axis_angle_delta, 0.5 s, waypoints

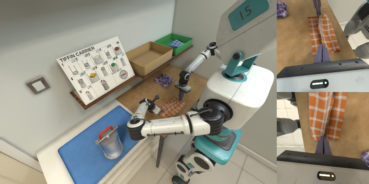R 355 -166 39, -7 1 -100, 99 -15 -7, 3. L 391 63 47, -16 -63 -76, -99 15 7, 2. Base. Camera 30 641 900, 54 -49 -69, -70 -71 -5

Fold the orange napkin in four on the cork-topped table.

right position: 1.9 -0.2 -1.3; rotation: -0.19 -0.83 0.53 2.5; gripper: 0.3
left position: 1.7 -0.1 -1.5; rotation: -0.02 -0.84 0.54 2.5; gripper: 0.3
